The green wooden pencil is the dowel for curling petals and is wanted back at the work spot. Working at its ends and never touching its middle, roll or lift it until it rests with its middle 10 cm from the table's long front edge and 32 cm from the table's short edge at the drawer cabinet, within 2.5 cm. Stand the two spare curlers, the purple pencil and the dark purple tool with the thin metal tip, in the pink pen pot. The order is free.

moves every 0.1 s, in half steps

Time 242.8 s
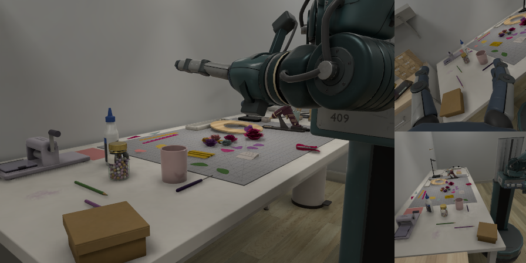C511 R506506372452507587581541542106t500437622i510562623m490562623e539447337

R501500503
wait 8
R498498503497500501500t500501500i500499500m500499500
R491498508490504501500t500509500i500491500m500491500
R482500515482508503500t500512500i500488500m500488500
R472504521474510508500t500511499i500489499m500489499
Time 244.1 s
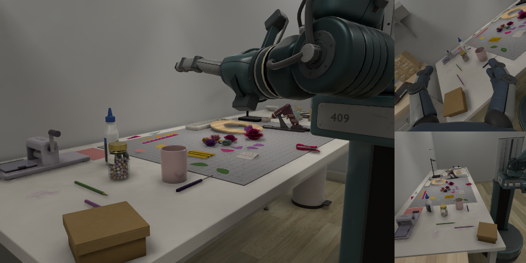C511 R504506373455514588582546534092t500446623i510552624m490552624e537444340

R464506526469512510500t500508499i500490499m500490499
R462510526469514510500t500506500i500489496m500489496
R462514526469516510500t500506500i500488492m500488492
R459518527468518512500t500506498i500486487m500486487
R458520529470518513500t500507495i500488489m500488489
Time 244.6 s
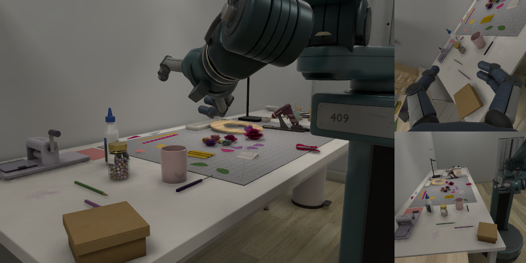C511 R493510380466535587579561507061t500457621i510532613m490532613e530440353

R458524529470518513500t500508492i500490494m500490494
R458526529470520513500t500509489i500490498m500490498
R458528529471520514500t500511490i500488499m500488499
R458532529473520515500t500509494i500494500m500494500
R458534529474522513500t500507498i500495500m500495500
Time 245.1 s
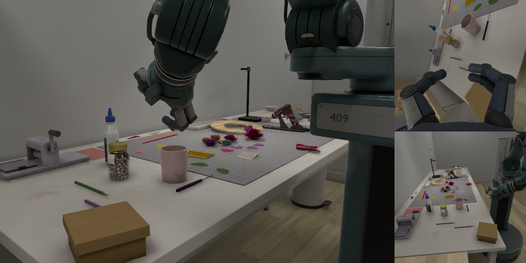C511 R482519387476554581569568475033t500472608i510519609m490519609e521441363

R457534531474522513500t500506500i500497500m500497500
R459536532473522515500t500508500
R460536530473524515500t500507500
R459538527474524513500t500505500
R459538527476524514500t500504500
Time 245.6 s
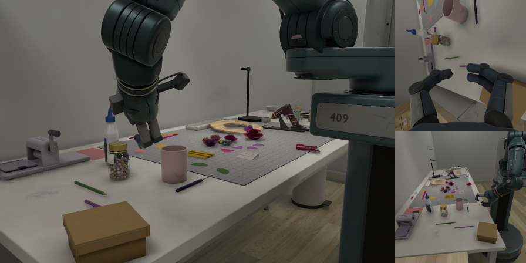C511 R470529395486569571552566446022t500481609i510516609m490516609e512445372

R461538528476524514500t500502499i500497499m500497499
R461536528476526514500t500502500i500499500m500499500
R462536526478526515500t500501500
R463536527479526513500i500501500m500501500
R464536526479526513500
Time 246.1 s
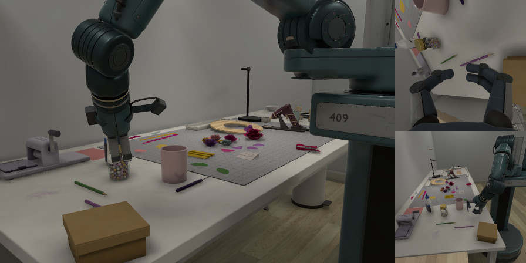C511 R460540402493581558527557423019t500483609i510515609m490515609e503452380

R465534524479526513500
R468534523479526513500
R468532523477528512500
R471530522477528512500
R472528521479528513500
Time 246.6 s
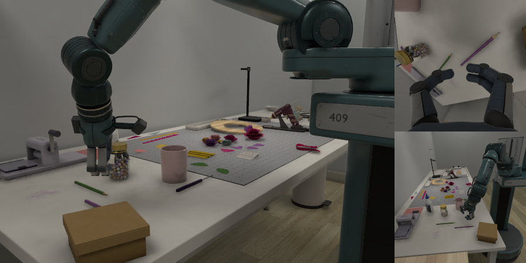C511 R451549408496591542499542409019t500483609i510516609m490516609e497459389

R475524520479528513500
R475522520479528513500
R476520518478528510500
R479520516478528510500
R482516515478528510500
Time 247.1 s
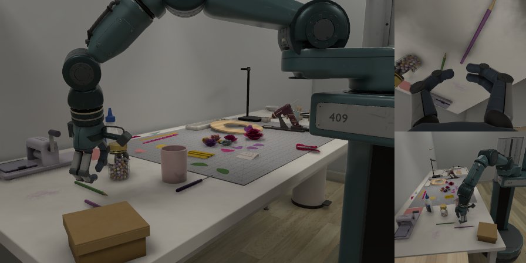C511 R444556413495597524471522407019t500483609i510516609m490516609e494466398

R485512514479528509500
R487508511482524508500
R491506508484520507500
hold
hold
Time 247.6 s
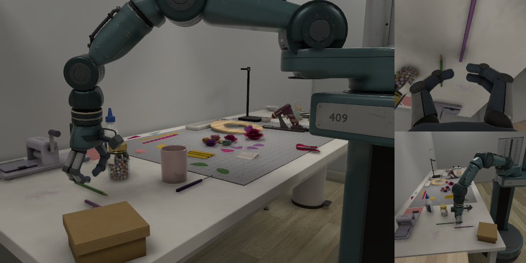C511 R441558415493599513455508411019t500483609i510516609m490516609e493469404

hold
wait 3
R504496500
hold
hold
hold
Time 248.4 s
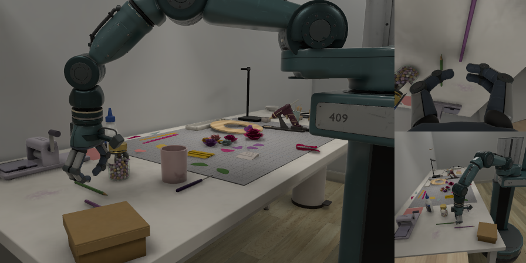C511 R441558415493599513455508411019t500483609i510516609m490516609e493469404

R503508502494508499500
R503520502490516497500
R501532503487524495500
R502542501483528493500
R502552501485522494500
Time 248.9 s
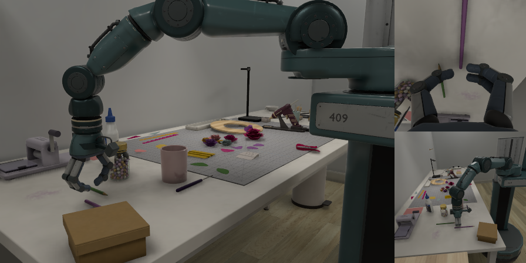C511 R441564415499600504441502419019t500483609i510516609m490516609e491478407

R502554501490514497500
R503542499
R503524499
R503508499
hold
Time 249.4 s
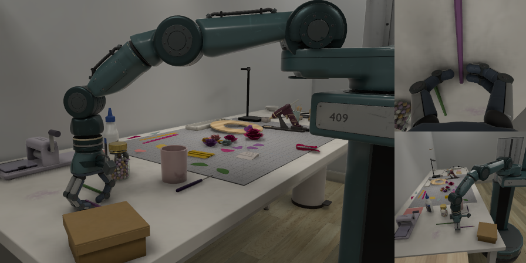C511 R441573415500600500436500423018t500483608i510516609m490516609e491488409

hold
Rt500505501i500496501m500496501
hold
R503502499i500495500m500495500
R503502499t500503500i500495500m500495500
Rt500503500i500495500m500495500
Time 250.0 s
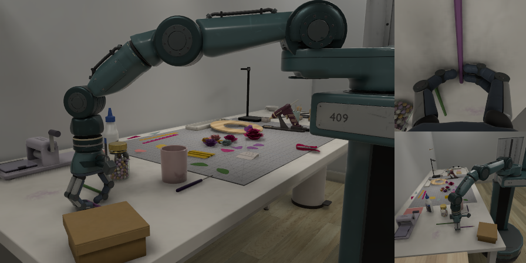C511 R441573415500600500436500423009t500488608i510511609m490511609e491488409

Ri500495500m500495500
Rt500503500i500495500m500496500
Rt500498500i500500501m500500501
Rt500501499i500500499m500500499
Rt500502498i500499499m500499499
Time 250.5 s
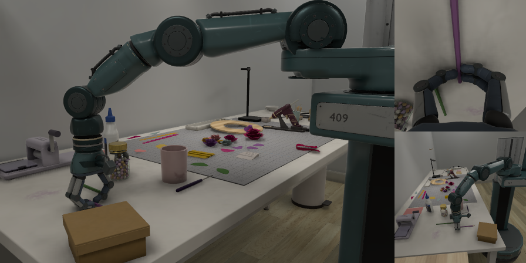C511 R441573415500600500436500423004t500489607i510507609m490507609e491488409

R503498499
R504486500502502501500m500498500
R505472503504502500500t500502500
R508448507512508503500t500502500i500498500
R514430512523516504500t500503499i500497499m500497499
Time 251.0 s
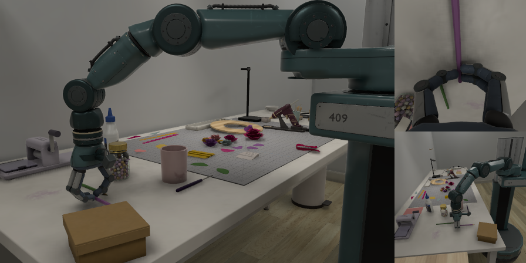C511 R442568416499600504434503425003t500490607i510507608m490507609e491481408

R522422522529520505500t500504498
R527424529533520507500t500505498i500496498m500496498
R531428539533520507500
R534430545532522509500
R540432551532522512500
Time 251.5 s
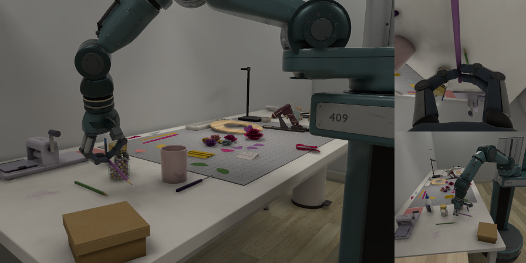C511 R448548425496595532421517442002t500491608i510507609m490507609e496459402

R543436554532520512500
R546442561532520512500
R548446565531520513500e530458508
R550450566532518516500
R551454568532518516500
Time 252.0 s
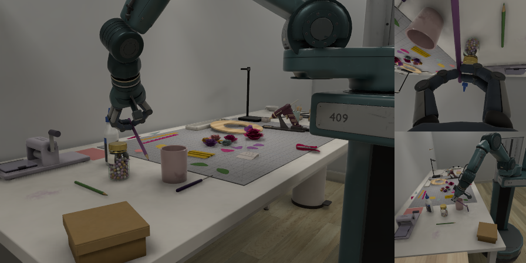C511 R460533442493580559410520462002t500491608i510507609m490507609e505446403

R549458567531518518500
R549462567531516518500
R551470568533514519500
R550474566532514521500
R545480563531514522500
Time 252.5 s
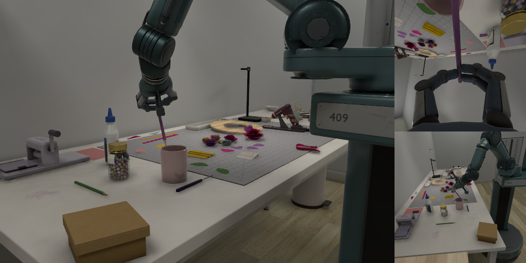C511 R473523460491559581403512480002t500491608i510507609m490507609e510442407

R541486558529512521500
R534492545526510519500
R525496533521506516500
R515498518
R506498506503502502500
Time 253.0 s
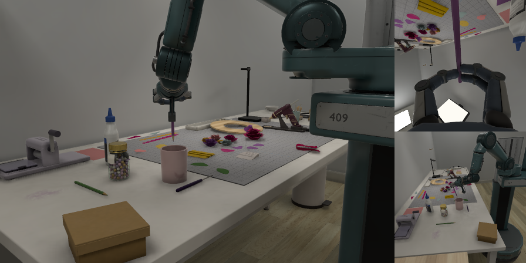C511 R481521471490540591401500489002t500491608i510507609m490507609e508445413

R503498499
hold
hold
hold
R502520492
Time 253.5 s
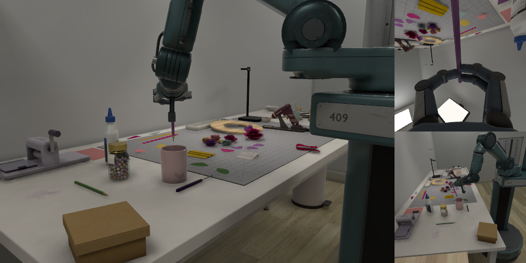C511 R481521471490540591401500489002t500491608i510507609m490507609e508446412

R505544484
R502566476
R502576473
R503572474
R504558477
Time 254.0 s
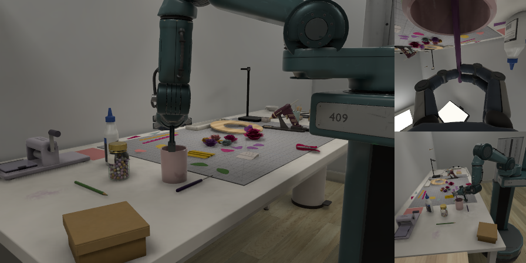C511 R481539465490539591401500489002t500491608i510507609m490507609e498459411

R505540484
R504524493t500504498i500497499m500497499
R502512497t500501499i500499499m500499499
R503504499t500499500i500501500m500501500
R503500499t500498500i500502500m500502500
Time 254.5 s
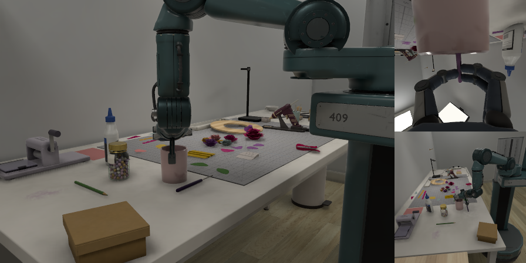C511 R481545464490539591401500489003t500490608i510507609m490507609e495465410

Rt500496500i500504500m500504500
Rt500494500i500507500m500507500
Rt500494500i500507500m500507500
hold
hold
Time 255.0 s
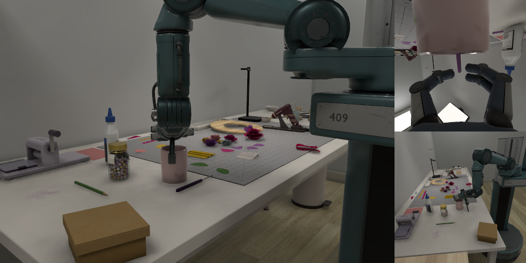C511 R481545464490540591401500489017t500483608i510515609m490515609e495465410

hold
R501488494493498496500m500501500
R499478486487496490500
R492476477479492484500
R483480469474490481500
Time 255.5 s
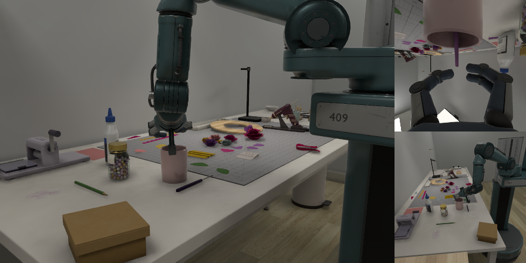C511 R479541460491551586401508485019t500483608i510515609m490516609e498458408

R471488462472490481500
R461498459470488480500
R453508457470486480500
R448514454472486481500
R445522452471486483500
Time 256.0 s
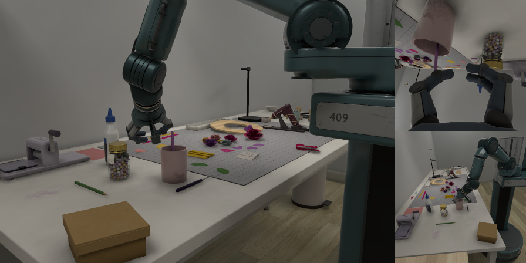C511 R467543448493573568406519470019t500483608i510515609m490516609e501452405

R444528454471484483500
R443532455470482485500
R443532458471482486500
R447532460470482488500
R450534462470482488500
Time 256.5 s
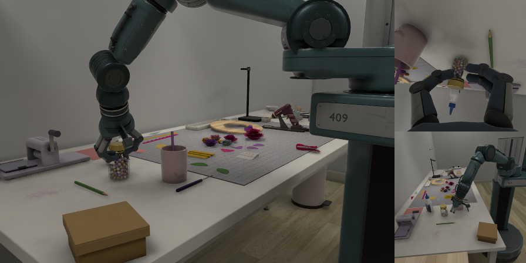C511 R451552436495589545415520451019t500483608i510515609m490516609e496461405

R455532465469480489500
R462528469469480489500
R474518478474482492500
R483512486480486495500
R492504493
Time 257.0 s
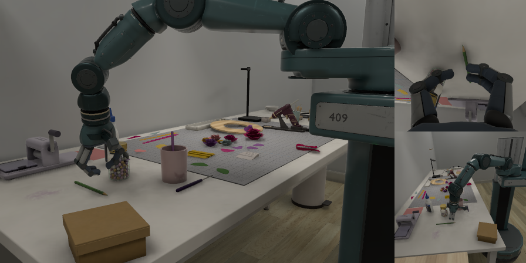C511 R443559430498597523425514435019t500483608i510515609m490516609e493472409

R499500497496498500500
hold
hold
R503508502493496500500
R503518502485490498500
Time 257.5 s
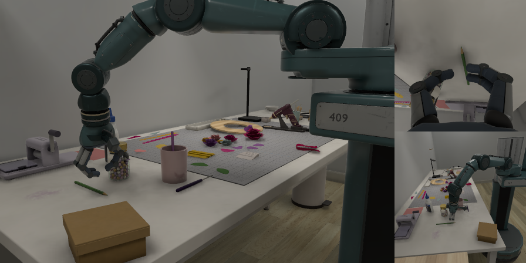C511 R443560429498598518427511433019t500483608i510515609m490516609e493473410

R505528503478484494500
R505538503473482494500
R503546502477486496500
R503546499485490498500t500505500i500496500m500496500
R503536499493494500500i500495500m500495500
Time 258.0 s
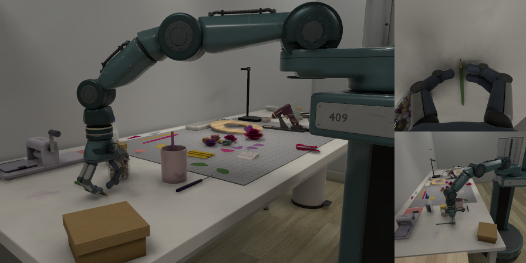C511 R443571429501600500436501423015t500485608i510514609m490514609e492485418

R503522499t500505500
R503508499t500504500i500495500m500495500
Ri500495500m500495500
Rt500503500i500495500m500495500
Rt500503500i500495500m500495500
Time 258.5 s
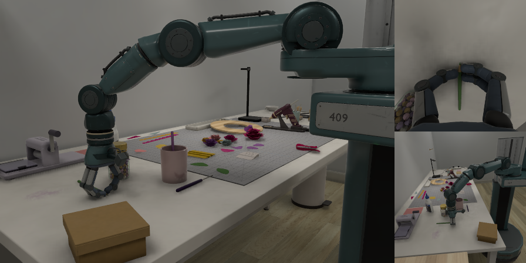C511 R443573429500600500436500423003t500490608i510507609m490508609e493488418

R503500499t500499500i500495500m500498500
Rt500501499i500499499m500499499
Rt500503497i500499498m500499498
Rt500503498i500500499
R503498499t500504498i500498499m500498499
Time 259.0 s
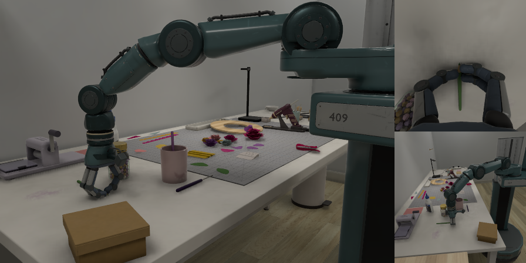C511 R443573429500600500436500423002t500490607i510506608m490507608e493489418

R504490498t500503499
R505482491500502500500
R507472476503506502500
R513468461510512503500t500503499i500497499m500496499
R523470448513520505500t500504498
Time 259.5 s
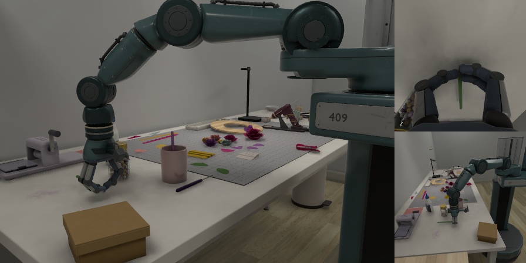C511 R445568423498600504431502428000t500491608i510505608m490507609e492479414

R527476444517526507500i500497498m500495498
R531482446519528507500t500505497i500497499
R534486453518530508500i500497499
R536490458516532509500t500504498i500498500m500497499
R538492462513532510500i500499500
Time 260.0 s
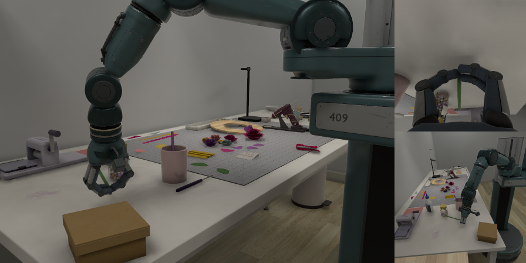C511 R453564411494598521414506449000t500491608i510503608m490506609e494466399

R543494465510532510500
R546494469506534510500
R549496475501536510500
R550498481497538510500
R552500486492538507500
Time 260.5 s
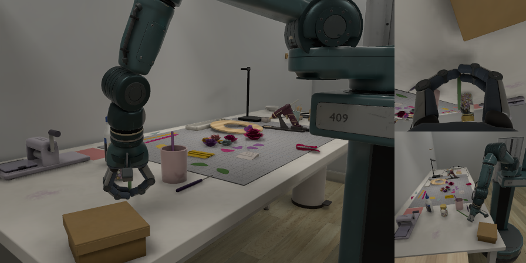C511 R465563403493597525402498479000t500492608i510503608m490506609e497459390

R553500491488536505500
R555502497485534503500
R556504502481532501500
R557508510479532500500
R556512516480530498500
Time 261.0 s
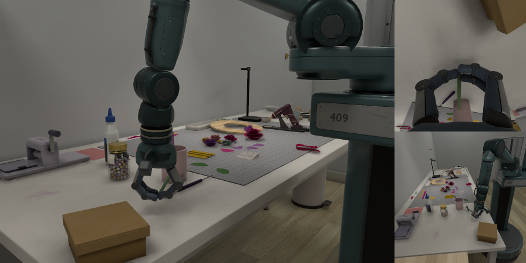C511 R480565403497599511401496511000t500492608i510503608m490506609e500454394

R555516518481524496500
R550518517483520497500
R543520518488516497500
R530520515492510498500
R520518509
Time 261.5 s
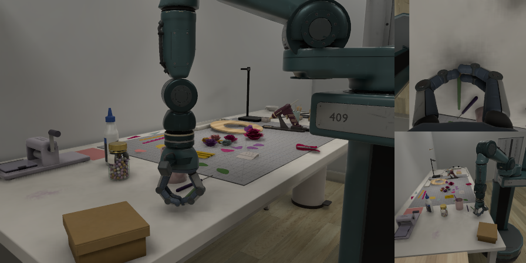C511 R490570407500600500403500525000t500492608i510503608m490506609e499456405

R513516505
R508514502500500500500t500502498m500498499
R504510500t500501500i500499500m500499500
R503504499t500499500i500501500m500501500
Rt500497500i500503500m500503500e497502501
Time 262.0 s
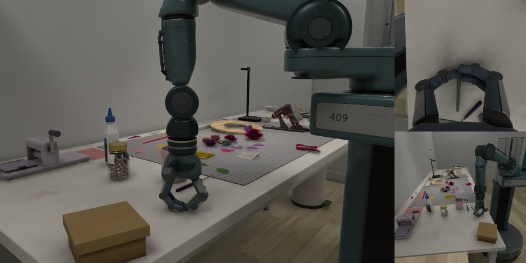C511 R491573407500600499403500526000t500491608i510504609m490506609e498459407

Rt500496500i500504500m500505500
Rt500493500i500509500m500507500
Rt500494500i500510500m500508500
hold
hold
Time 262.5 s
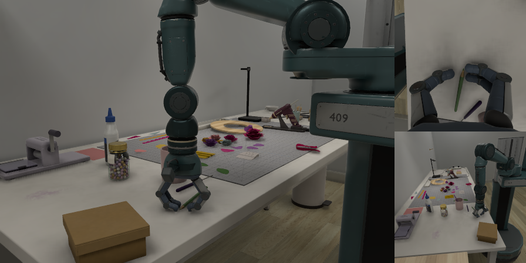C511 R491573408500600500403500526017t500484608i510514609m490515609e497459407

R502496501t500501500i500501500m500500501
R502482504t500497500i500504500m500503500
R501464510502502501500
R501448526
R500440544500504500500
